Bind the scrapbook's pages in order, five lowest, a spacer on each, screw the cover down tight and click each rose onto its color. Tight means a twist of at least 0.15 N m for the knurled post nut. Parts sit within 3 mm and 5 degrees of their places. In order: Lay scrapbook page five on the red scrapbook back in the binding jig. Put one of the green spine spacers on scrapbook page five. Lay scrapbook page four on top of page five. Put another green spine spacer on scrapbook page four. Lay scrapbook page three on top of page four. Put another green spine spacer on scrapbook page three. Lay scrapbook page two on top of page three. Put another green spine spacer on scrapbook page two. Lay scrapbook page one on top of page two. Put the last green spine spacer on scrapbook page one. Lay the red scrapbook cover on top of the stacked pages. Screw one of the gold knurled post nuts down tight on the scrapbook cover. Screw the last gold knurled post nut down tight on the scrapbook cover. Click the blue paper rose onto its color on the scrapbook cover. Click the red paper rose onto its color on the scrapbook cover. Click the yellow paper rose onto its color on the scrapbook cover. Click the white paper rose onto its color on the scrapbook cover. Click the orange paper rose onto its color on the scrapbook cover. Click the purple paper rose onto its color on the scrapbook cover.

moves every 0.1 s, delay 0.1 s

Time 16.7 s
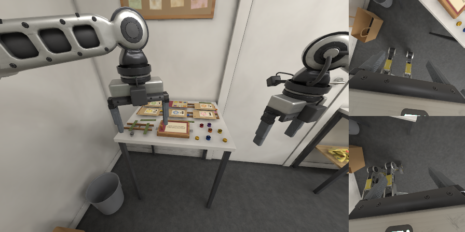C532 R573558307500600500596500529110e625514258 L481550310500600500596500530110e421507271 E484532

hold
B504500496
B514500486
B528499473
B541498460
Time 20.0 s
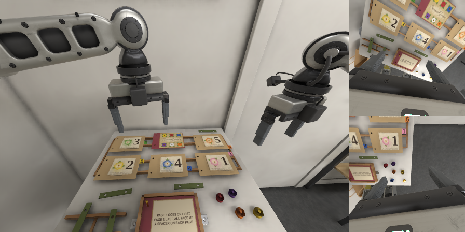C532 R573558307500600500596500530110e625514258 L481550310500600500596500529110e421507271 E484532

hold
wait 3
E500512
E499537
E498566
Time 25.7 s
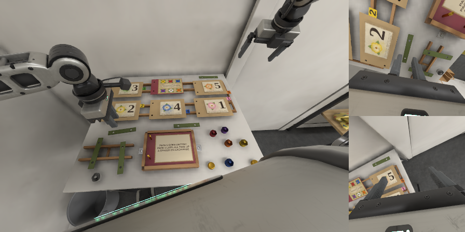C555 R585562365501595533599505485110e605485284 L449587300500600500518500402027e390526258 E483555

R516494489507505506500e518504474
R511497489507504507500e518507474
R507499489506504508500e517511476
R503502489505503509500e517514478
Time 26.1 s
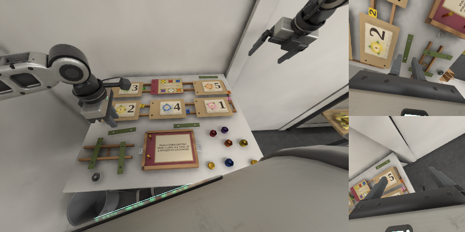C555 R591560361494591542596516479110e613486273 L449586300500600500518500402027e390526258 E483555

R499504489505502509500e516516479
R495507488503502509500e516519481
R491510486501502510500e515523484
R487513486499501510500e514526488
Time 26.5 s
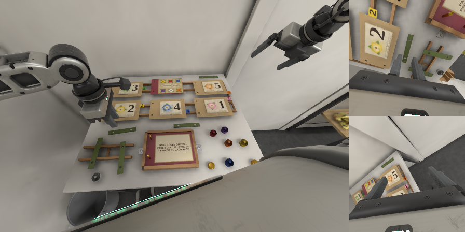C555 R590562356483586547592531477110e620494264 L449586300500600500518500402027e390526258 E483555

R484516485496501510500e512528492
R481518484493500509500e510530497
R477519483491498508500e508530501
R473519483490496507500e505529507
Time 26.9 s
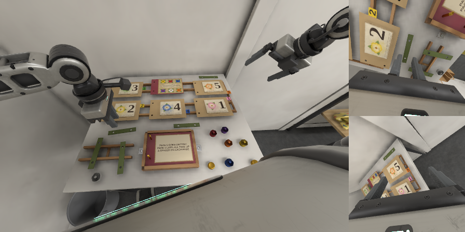C555 R583569349471586541587542474110e626505260 L449587300500600500518500402027e390526258 E483555

R471517483490495506500e503528509
R469514483490494504500e501525512
R469511484490493502500e500523515
R469508485491492501500e498520518
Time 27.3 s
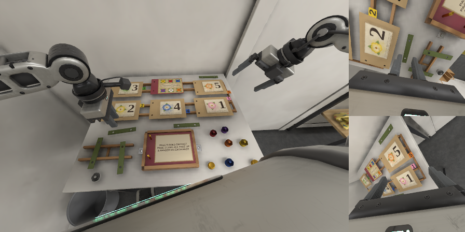C555 R570575341462589526586544474110e627517264 L449586300500600500518500402027e390526258 E483555

R470505486492491499500e495516520
R473503487493491498500
R476500488494491497500
R478499489495491495500e493508521
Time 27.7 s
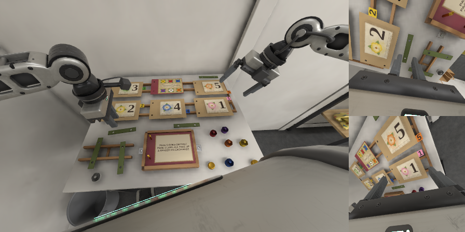C555 R558577335461592510590540481110e625524272 L449586300500600500518500402027e390526258 E483555

R481497490496491494500
R484496491497492493500
R488496492498492493500
R491495493499493492500e492500517
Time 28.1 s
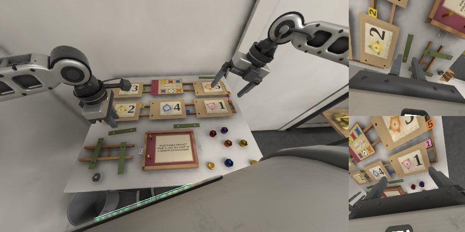C555 R551577331470595501595530491110e621528281 L449587300500600500518500402027e390526258 E483555

R493494494499493492500
R495493495500494491500
R497494496500495491500
R499494497500496492500
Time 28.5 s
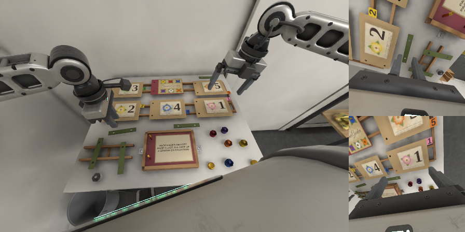C555 R548574328482598498598518500110e617529287 L449587300500600500518500402027e390526258 E483555

R500494498500496493500
R501494498501497493500
R501494499501498494500
R501495499501498494500
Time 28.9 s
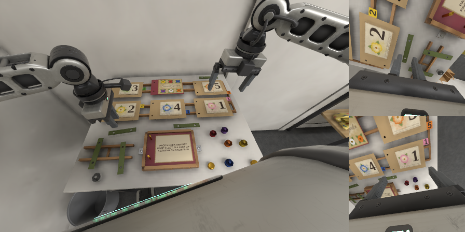C555 R548572327493600499600507505110e614529292 L449587300500600500518500402027e390526258 E483555

R502496499501498495500
R501497499501499497500
R501497500500499498500
Re501456496 Le500500501
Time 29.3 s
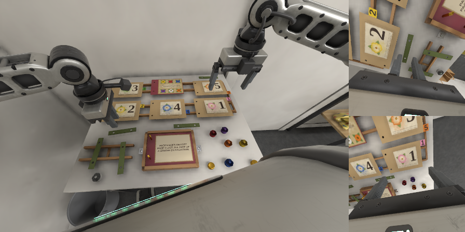C555 R549570327499600500600501507110e612529294 L449587300500600500518500402027e390526258 E483555

R500500500500500499500
hold
hold
R502500500
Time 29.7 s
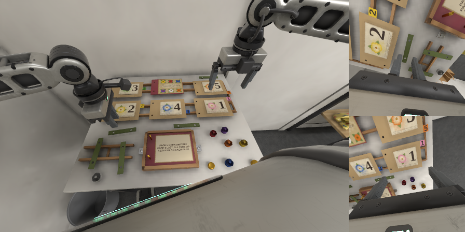C555 R549569327500600500600500508110e612518294 L449587300500600500518500402027e390526258 E483555

R501501501
R501504507
R500507515
R500511525
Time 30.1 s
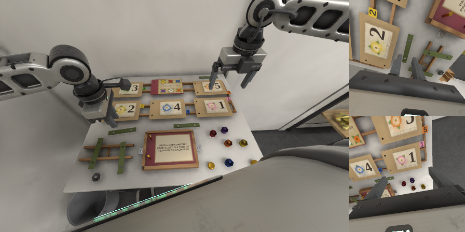C555 R549571329500600500600500508110e612517294 L449587300500600500518500402027e390526258 E483555

R501515532
R502518537
R502520541
R502520542
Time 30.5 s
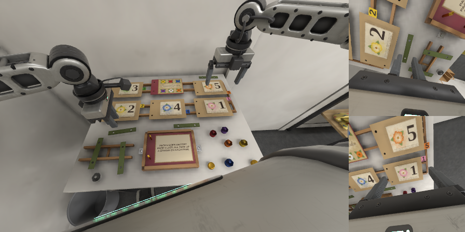C555 R549577343500600499600500508110e607518299 L449587300500600500518500402027e390526258 E483555

R501519540e480501517
R501516534
R501512528
R501509520
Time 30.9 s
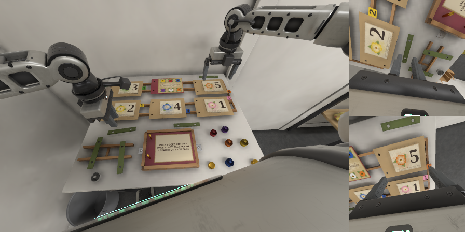C555 R550584359500600499600500508110e599519306 L449586300500600500518500402027e390525258 E483555

R501506513
R500503506
hold
R500500500
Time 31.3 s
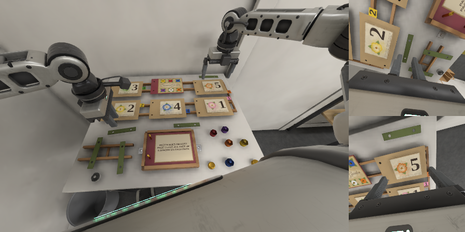C555 R550586364500600500600500508110e595520309 L449586300500600500518500402027e390525258 E483555

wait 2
R500508500
R500517500
R500525500
R500527500
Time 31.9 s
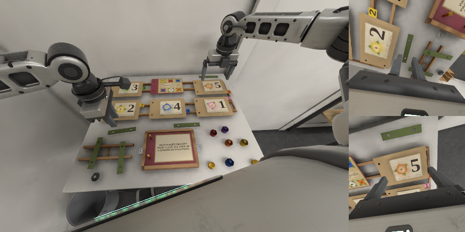C555 R550590364500600500600500508110e595521309 L449586300500600500518500402027e390525258 E483555

R500523500
R500516500
R500508500
hold
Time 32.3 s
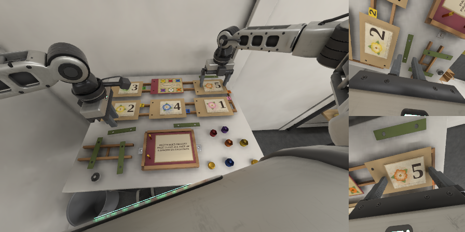C555 R550599364500600500600500508110e594525310 L449586300500600500518500402027e390525258 E483555

hold
R500502500500500500476
hold
hold
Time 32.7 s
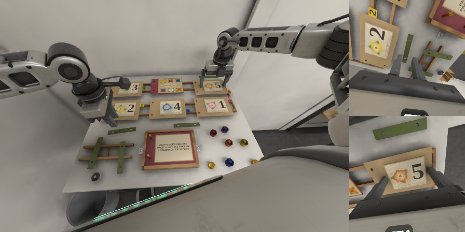C555 R550599364500600500600500508097e594525310 L449586300500600500518500402027e390525258 E483555

hold
R501500500
R501490500
R500478498
R493468490
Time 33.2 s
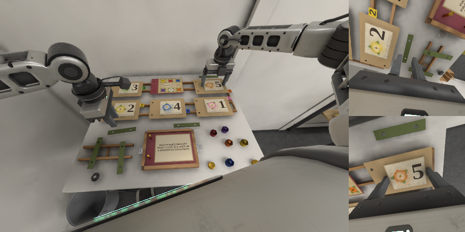C555 R550597364500600500600500508097e594525310 L449586300500600500518500402027e390525258 E483555

R487467479
R480479466
R475492456e508494494
R473500452e505495496
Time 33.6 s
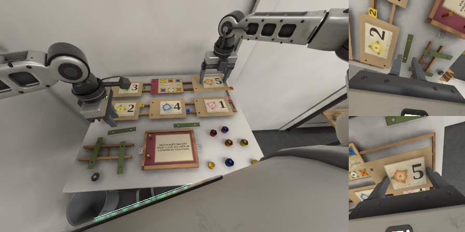C555 R544586353500600501600500508097e598520307 L449586300500600500518500402027e390525258 E483555

R472501452e501496499
R472501451
R472500451
R472500452
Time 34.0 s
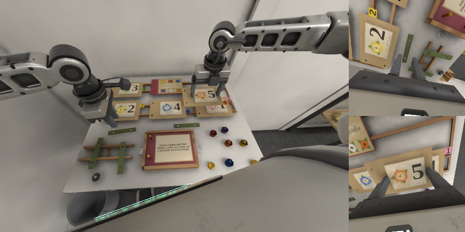C555 R532587332500600501600500508097e599519306 L449587300500600500518500402027e390526258 E483555

R472500452
R472500452
R472500452e474496515
R473501453500501500500e470495516
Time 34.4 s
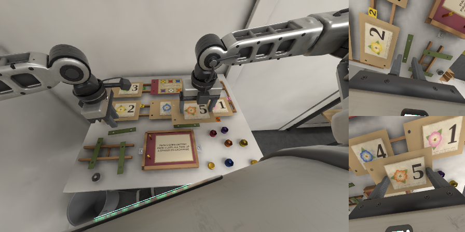C555 R521587311500600500600500508097e593519310 L449587300500600500518500402027e390526258 E483555

R474501455e465497516
R478500462e468499514
R483499470e474499511
R489500481e483500507
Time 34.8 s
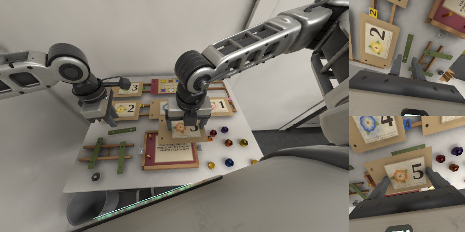C555 R511587293500600501600499507097e578518317 L449586300500600500518500402027e390526258 E483555

R494501489e491500504
R497500495
hold
hold
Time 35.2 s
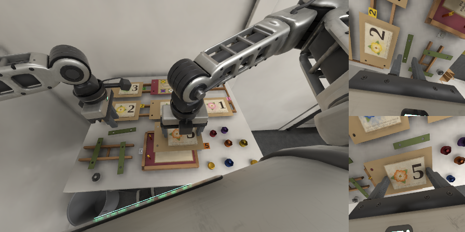C555 R508587289500600500600500507097e572518319 L449587300500600500518500402027e390526258 E483555

hold
hold
R493501492
R486502484
R484502482500500501500
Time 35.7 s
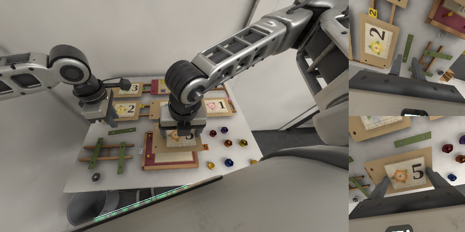C555 R506587286500600500600500507097e570518319 L449587300500600500518500402027e390526258 E483555

R486501486
R492502491
R497504497
R500506500
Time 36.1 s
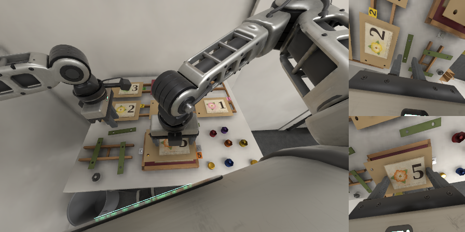C555 R502588281499600500600500507097e561519320 L449587300500600500518500402027e390526258 E483555

R501507500
R500507500
R500506500
R500504500
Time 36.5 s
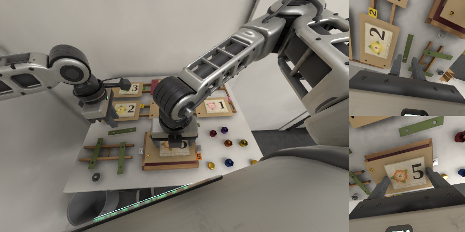C555 R502591281499600500600501507097e561521321 L449587300500600500518500402027e390526258 E483555

hold
R500500500
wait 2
R500506500 L500511500
R500513500 L500522499
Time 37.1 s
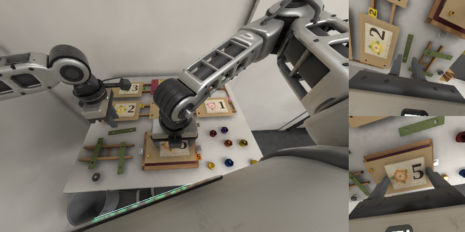C555 R502592281499600500600501507097e561522321 L449587300500600500518500402027e390526258 E483555

R500515500 L500531499
R500512500 L500534500
R500507500 L500530500
R500502500500500500513 L500522500
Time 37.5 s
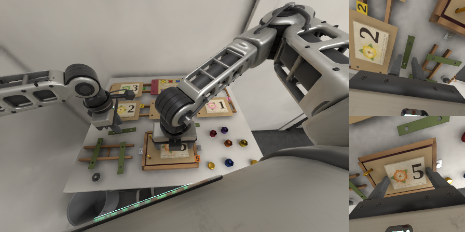C555 R502597281499600500600501507097e560525321 L449598300500600500518500402027e391532258 E483555

R500500500 L500511500500500501500
L500504500
L500501500500500500500
L500501500500500500483
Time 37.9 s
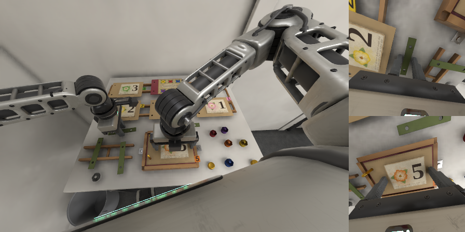C555 R502598281500600500600500507110e560525321 L449604300499600500518500402027e392535259 E483555

hold
hold
hold
R500498500 L500501500500500500492
R500489500
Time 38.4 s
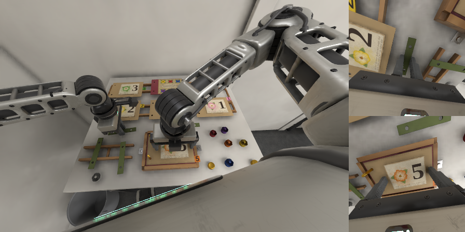C555 R502598281500600500600500507110e560525321 L449604300500600500518500402017e392535259 E483555

R501479502500500500460 L500500500
R506474512501500500460 L500491500e498491500
R512476523502500500460e528480495 L500479500
R519485535502500500460e538486491 L501468499
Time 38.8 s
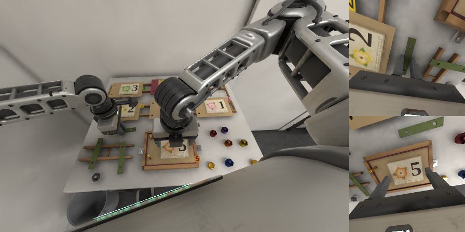C555 R503590283499600501600501507078e563520320 L449603300500600500518500402017e392533259 E483555

R523495544503500500460e543493488 L503465498500499500500
R526500548503500500486 L506472495500495500500
R526500549504500500500 L509482492499490500500
R526500549504500500500 L511491491499480500500
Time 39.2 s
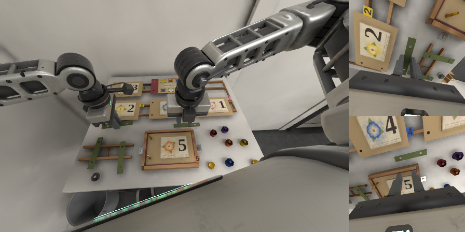C555 R512586301499600504600501507026e581516316 L450589298500600500521501402017e391526258 E483555

R526500548504500499500 L512496491500472500500
R526500548505500500500 L513499490500469500500
R525500548505500500500 L515500488500468500500
R525500549505500500500 L516500487500467500500
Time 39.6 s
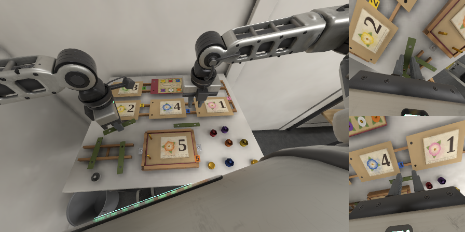C555 R523586322499599510600501507026e594517310 L455586294500600500554500416017e392526260 E483555

R524500549505500500500e510499493 L517500486500467500500e506499508
R524499549505500500500 L517500486500468499500
R524499549506500500500 L517500486500468499500
R524500549506500500500 L518501486500467500500
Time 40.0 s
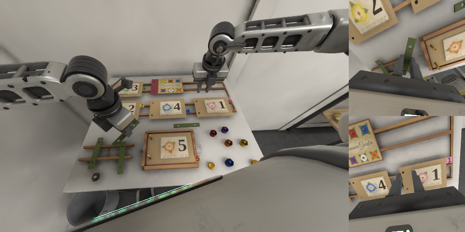C555 R533586343498599517600501507026e599518306 L462587289500600500587500451017e395527264 E483555

R523499550506500500500 L517501486500467500500
R523499551507500500500 L515500488500471500500
R521499551508500500500 L512500490499477500500
R518499549509500501500 L507500494499486500500
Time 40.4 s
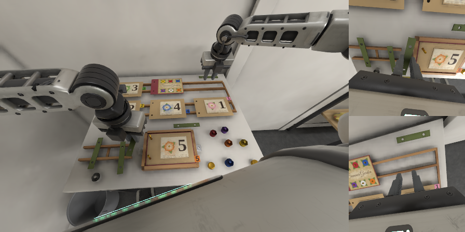C555 R543586365498597525600500507026e599520306 L470587283500600500600500495017e399529268 E483555

R514499545510500501500
R510499536509500500500
R506499526507500500500
R502499514
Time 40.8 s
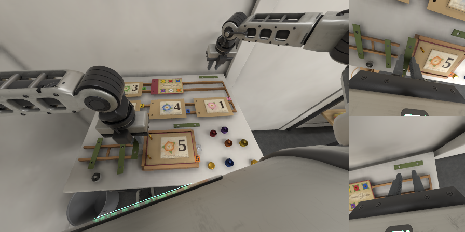C555 R549586384497593537600500507026e596522308 L472587282500600499600500507017e401529269 E483555

hold
hold
hold
hold
L511501498501500500500
